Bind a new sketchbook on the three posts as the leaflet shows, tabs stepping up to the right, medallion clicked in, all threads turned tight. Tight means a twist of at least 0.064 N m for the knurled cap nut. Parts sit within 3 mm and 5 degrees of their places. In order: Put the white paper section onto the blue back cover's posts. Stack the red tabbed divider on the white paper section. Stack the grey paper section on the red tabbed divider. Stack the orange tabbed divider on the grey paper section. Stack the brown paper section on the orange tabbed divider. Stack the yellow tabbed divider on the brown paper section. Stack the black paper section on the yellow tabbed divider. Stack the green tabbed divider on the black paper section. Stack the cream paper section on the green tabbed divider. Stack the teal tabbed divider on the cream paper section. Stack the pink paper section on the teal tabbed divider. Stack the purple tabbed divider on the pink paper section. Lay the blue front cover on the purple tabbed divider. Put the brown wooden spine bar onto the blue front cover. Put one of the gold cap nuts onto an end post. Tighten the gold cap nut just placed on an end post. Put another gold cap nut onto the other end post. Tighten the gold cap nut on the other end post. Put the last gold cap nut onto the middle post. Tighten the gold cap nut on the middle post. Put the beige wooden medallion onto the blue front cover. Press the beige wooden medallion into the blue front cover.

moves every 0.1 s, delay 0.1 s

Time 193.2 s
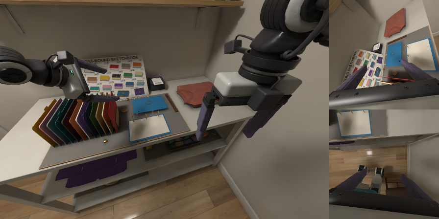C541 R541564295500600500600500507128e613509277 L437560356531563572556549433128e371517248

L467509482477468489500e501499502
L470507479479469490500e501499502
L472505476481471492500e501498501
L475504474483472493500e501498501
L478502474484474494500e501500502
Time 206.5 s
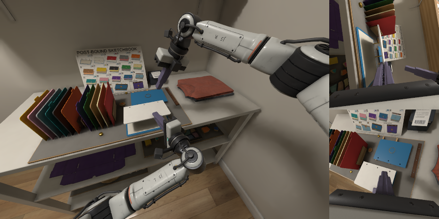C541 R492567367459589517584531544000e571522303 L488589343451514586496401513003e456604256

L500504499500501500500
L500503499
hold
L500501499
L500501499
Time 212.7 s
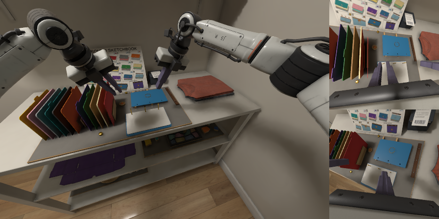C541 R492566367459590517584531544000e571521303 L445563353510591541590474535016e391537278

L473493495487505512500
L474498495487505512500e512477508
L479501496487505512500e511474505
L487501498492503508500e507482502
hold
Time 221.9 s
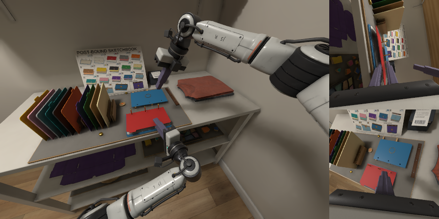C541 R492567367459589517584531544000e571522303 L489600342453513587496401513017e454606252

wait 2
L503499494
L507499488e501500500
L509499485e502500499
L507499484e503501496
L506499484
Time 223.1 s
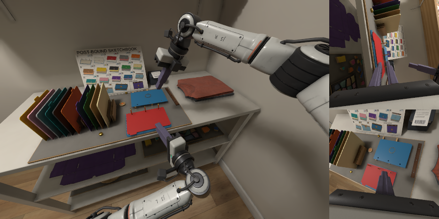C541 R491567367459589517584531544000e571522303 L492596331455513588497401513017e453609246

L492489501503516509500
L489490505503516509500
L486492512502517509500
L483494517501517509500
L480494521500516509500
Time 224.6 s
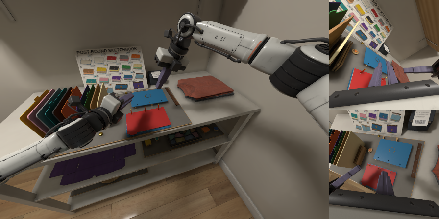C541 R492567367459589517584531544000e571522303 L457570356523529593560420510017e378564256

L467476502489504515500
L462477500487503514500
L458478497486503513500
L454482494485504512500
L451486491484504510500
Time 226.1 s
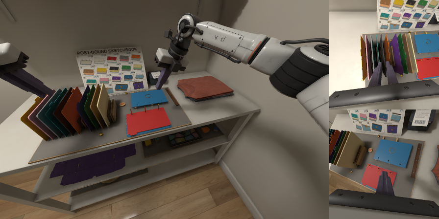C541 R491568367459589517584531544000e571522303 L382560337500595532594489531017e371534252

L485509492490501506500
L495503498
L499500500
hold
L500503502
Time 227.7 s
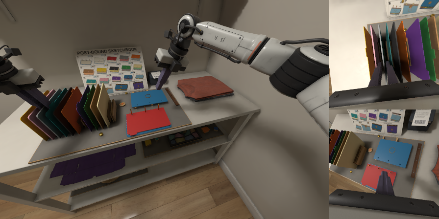C541 R492568367459589517584531544000e571522303 L375578339494598520595500530013e372538255

hold
hold
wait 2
L500489500501500501500
L500477501502500501500
L500463502506500502500
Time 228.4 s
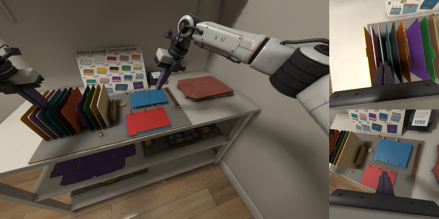C541 R492568367459589517584531544000e571522303 L375575339493598521595500530003e372537256

L499454503510500503500
L496449505515500503500e495488489
L493448507518500503500e493488484
L490449509519499503500
L490450511519499503500
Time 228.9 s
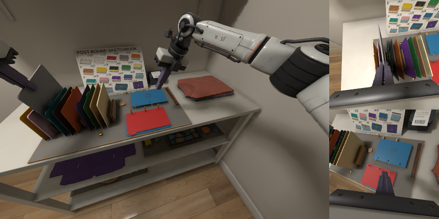C541 R492567367459589517584531544000e571521303 L373548342488589544595498530003e370530250

L490455512518499502500
L493460514519499502500
L501467516519499500500
L512475518519499498500
L523485520519499496500
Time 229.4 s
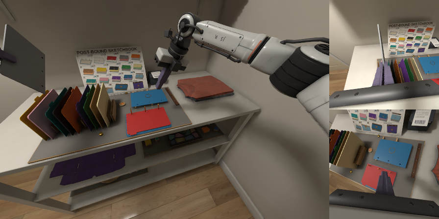C541 R492567367459589517584531544000e571522303 L371527349485568572595489530003e368531245

L533494521518500495500
L542501521517501493500
L547507520517501491500e498509495
L549512517516501490500
L550514514516501489500
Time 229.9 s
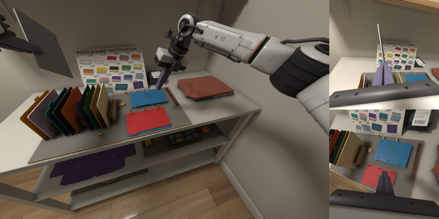C541 R492567367459589517584531544000e571522303 L391526360491542590592468524003e367537242

L550517511515501489500
L550519507515501488500
L549520503514500487500
L548520500513500487500
L547521498512499486500e514529521
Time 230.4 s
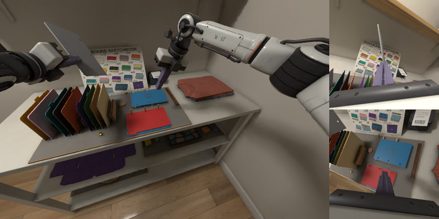C541 R492568367459589517584531544000e571522303 L419536365498516599582444511003e370549248

L545522496512498485500e520534524
L544523493511496485500e525539526
L542525492510495485500e533544526
L541526491509494485500e540547524
L540527489508492485500e547547522
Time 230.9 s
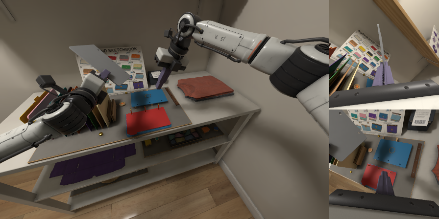C541 R492567367459589517584531544000e571522303 L443550361493497600562422502003e385571262

L540527487506491485500e554543520
L540527486504490485500e558539517
L540527485503490485500e561534512
L540527484501490485500e563528508
L541527482500491485500e566528498
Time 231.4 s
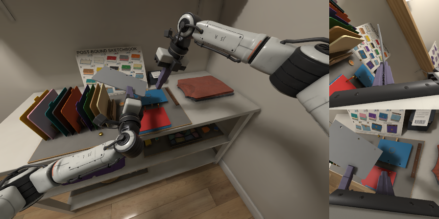C541 R492567367459590517584531544000e571522303 L465565354473493596536407504003e417591270

L540528482499491484500e571532483
L536529482498491484500e571531470
L532528483497491485500e566523465
L525526486497492486500e555513469
L519524489497493487500
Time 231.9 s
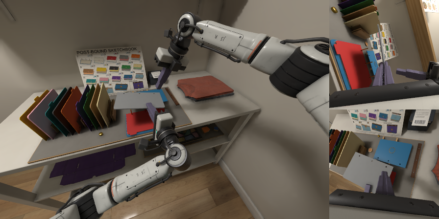C541 R492567367459589517584531544000e571522303 L485580344455508589506401511003e453604256

L510519494
L503514499500499498500
L500510501
L500505500
L500503500
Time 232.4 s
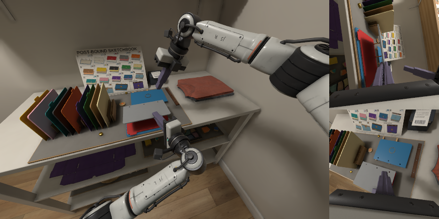C541 R491567367459589517584531544000e571522303 L488589342452513587496401513003e458605253

hold
hold
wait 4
L501501500
L501503500
L501504500e497499502
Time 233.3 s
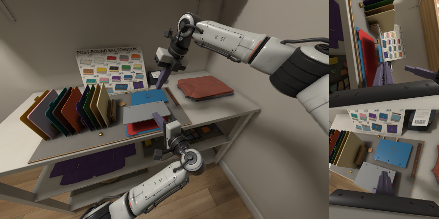C541 R492567367459589517584531544000e571522303 L489590342452513587496401513003e458605252

L500503499e495498505
L500501499e497499504
L500500499
L501501499
hold
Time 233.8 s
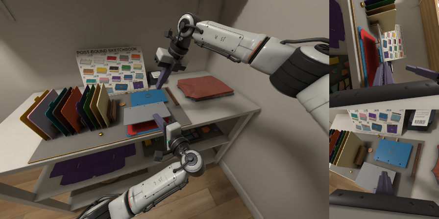C541 R492567367459589517584531544000e571522303 L489591342452513587496401513003e456605254

L500501500
L499502501
L499504501
L500505500
L500503500
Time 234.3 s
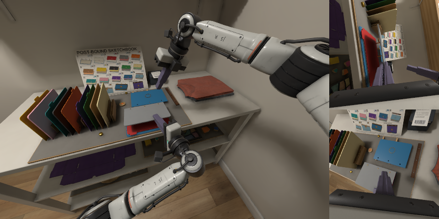C541 R492567367459589517584531544000e571522303 L489592342452514587496401513003e456605253

hold
hold
L500506500
L500512500
L500514500
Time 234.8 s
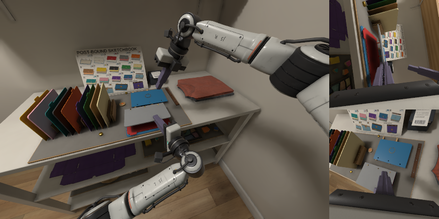C541 R492567367459589517584531544000e571522303 L489595342452514587496401513003e456606252

L500513500500500499513
L500508500
hold
L500500500
hold
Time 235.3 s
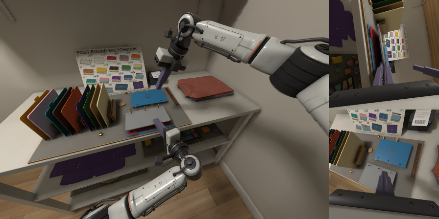C541 R492567367459589517584531544000e571522303 L489599342452514586495401513011e455606251

hold
hold
hold
L503499494e498498504
L507499488e499498504
L508499485e500499503
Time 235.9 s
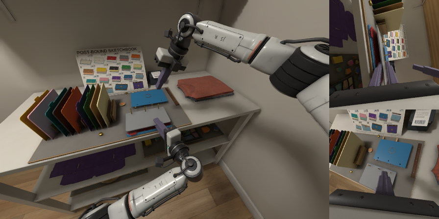C541 R492567367459589517584531544000e571522303 L490599340452514587495401513016e455606252

L508499483e500498504
L506498485e500499502
L504497487
L500493490e502503493
L495488494500501501500e497504492
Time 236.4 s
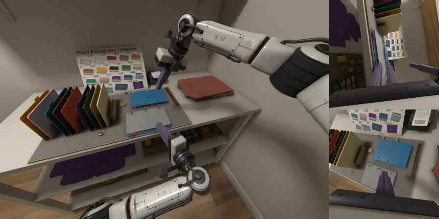C541 R492567367459589517584531544000e571522303 L492597332452514587495401513016e455606252

L490487495500507504500e482509486
L486488495500514507500e467514478
L479489497500517508500e454513477
L474490501500517509500
L470493508499517509500
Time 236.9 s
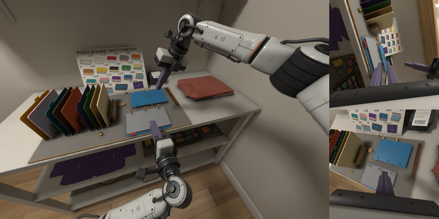C541 R492567367459589517584531544000e571522303 L483591331473510596510401514016e436611243

L466497515498517509500
L463499522497516508500e427477502
L463499527496516508500e428467505
L465497531494516509500e435459507
L468495532492515509500e444454509
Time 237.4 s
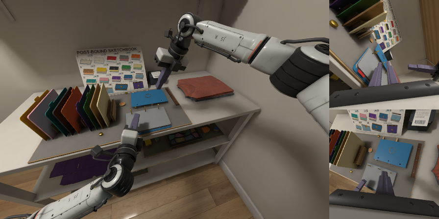C541 R492567367459589517584531544000e571522303 L464589343502515599531406514016e397597244

L474492530491514509500e454452512
L481490526490513509500
L488488520489512509500
L494487513488512510500
L499483505487511511500
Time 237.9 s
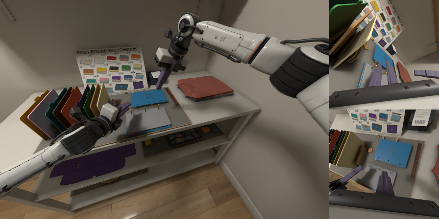C541 R492567367459589517584531544000e571522303 L455583356521535591551417521016e380573252

L501478499487509511500
L497473495486508511500
L491469493485508511500
L481466492485507511500
L472466492486507511500
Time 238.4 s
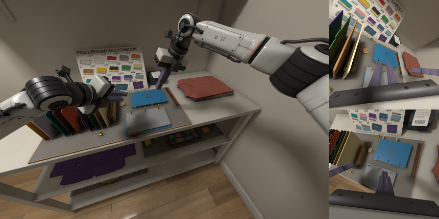C541 R492567367459589517584531544000e571522303 L450567354523562575571436531016e378554262

L463469491486507512500
L456474490485506512500
L452483488485506511500e496474498
L449493488485506511500e494476495
L446501488486505512500
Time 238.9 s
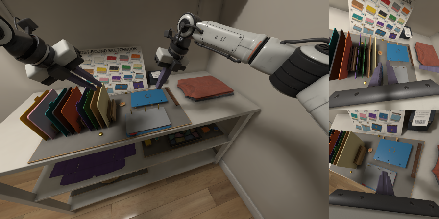C541 R492567367459589517584531544000e571522303 L426555348515583553586462535016e376538262

L446506487486505512500
L450510487485505512500
L454513488485505512500
L462514489486505512500
L470513490487504512500e505490506
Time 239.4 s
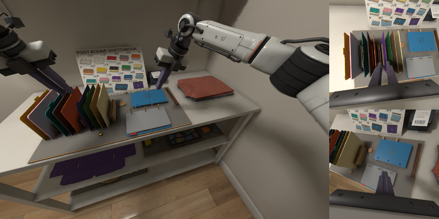C541 R492567367459589517584531544000e571522303 L400561341500596527594491532016e376534262

L483508495491503508500
hold
hold
hold
L498516508
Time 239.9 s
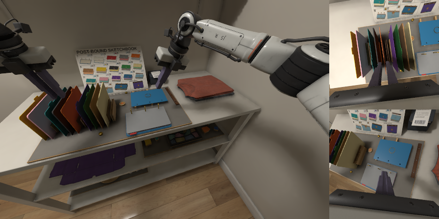C541 R492567367459589517584531544000e571521303 L396562339494598520596500529016e378532264

L496531515
L497535514
L498529508
L499517503
hold
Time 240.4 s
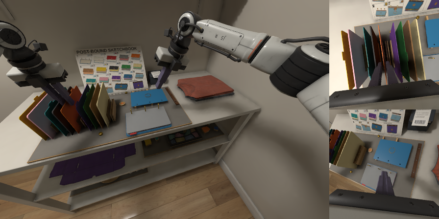C541 R492567367459589517584531544000e571521303 L394577345494598519596500529016e378537264

hold
L500499500501500500484
hold
L500500500
hold
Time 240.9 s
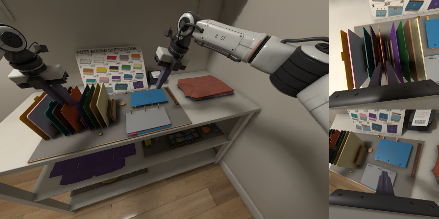C541 R492567367459589517584531544000e571521303 L394577345494598520596499529011e377538264

hold
hold
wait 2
L501489501501500500500
L500477501502500501500
L500464502506500502500
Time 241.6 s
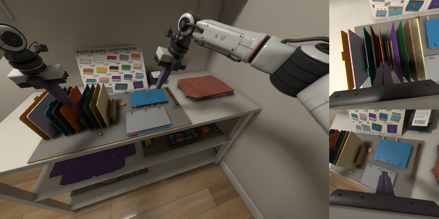C541 R492567367459589517584531544000e571521303 L394573345493598521596500529000e378536264

L499455503510500502500e496484493
L496450503514499502500
L493449503517499502500
L491451503518500501500
L490452504519500501500
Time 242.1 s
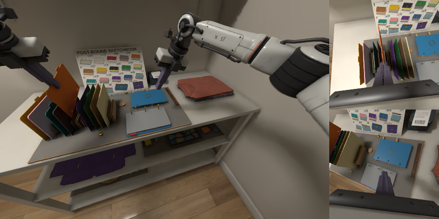C541 R491567367459589517584531544000e571522303 L392549346489589544595497530000e374530258

L493455505519499500500
L497460507519499499500
L502468510519500497500
L507476512518500496500
L515485514518499495500e493506486
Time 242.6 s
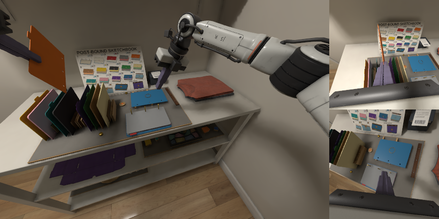C541 R492567367459589517584531544000e571522303 L390528350490569572595484528000e370531251

L523493516518499494500
L528502516518500493500
L532508516517501491500
L537514515516501490500
L540518513516500490500
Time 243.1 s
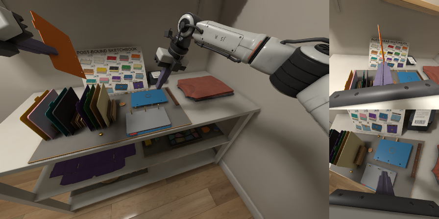C541 R492567367459589517584531544000e571522303 L404527359497542591591464520000e368538246

L542523510515500489500
L543526508514500488500
L543527505513499486500
L544528502512499485500
L543528498512498485500e517536518
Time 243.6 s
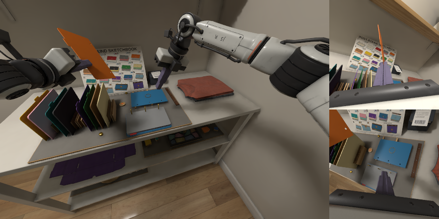C541 R492567367459589517584531544000e571522303 L428541363502517599580440508000e372552252

L541528496511497485500e522540519
L540528494510496484500e530546520
L540529492509494484500e537549519
L539528489508493485500
L539527487507492485500
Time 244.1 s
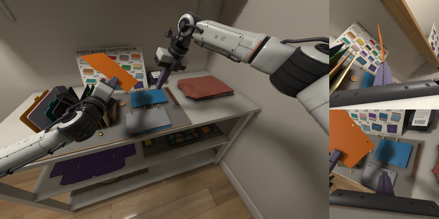C541 R491567367459589517584531544000e571521303 L451557360496498600558419501000e390577262

L538527486505490484500e555543512
L538527484503490484500e559536510
L537525483502489485500e560531505
L535524483501489486500e561525501
L533522483499489486500e559519499
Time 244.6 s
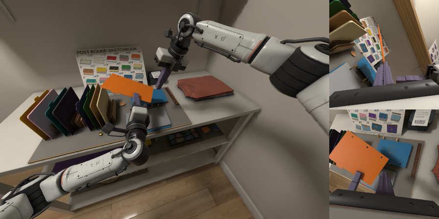C541 R492567367459589517584531544000e571522303 L471571352476495597531405503000e422596266

L530521484498489485500e559518492
L526519485497489485500e560518481
L522518486496489486500e558515475
L517517489496491488500e549509476
L513516492497493491500e536505480
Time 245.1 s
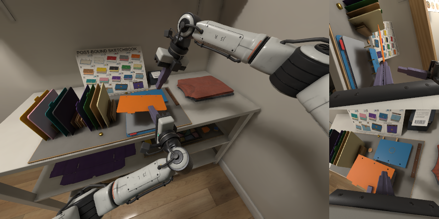C541 R492567367459589517584531544000e571522303 L486582343456509590503401512000e453604256

L507515496499496495500e519503487
L502513499
L500509500
L500506500
L500503500e497499503
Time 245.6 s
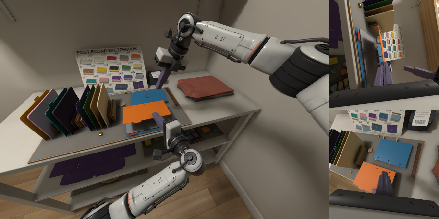C541 R492567367459589517584531544000e571522303 L488589342452513587496401513000e457606252

L500502500e496498506
Le498498505
hold
hold
hold
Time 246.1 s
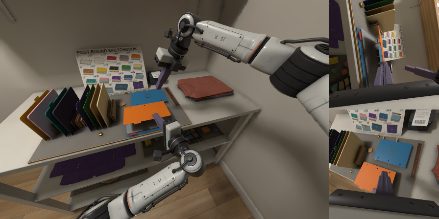C541 R492567367459589517584531544000e571522303 L488590342453513587496401513000e456605254

hold
L500501501
L500503501
L500503501500499499500
L500503500
L501502499500500500500
hold
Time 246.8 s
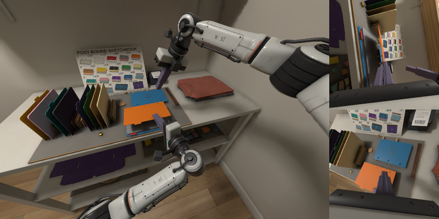C541 R492567367459589517584531544000e571522303 L489591342452514587495401513000e456605253

L500501499
L500501499
L500501500
L500502501
L500504501
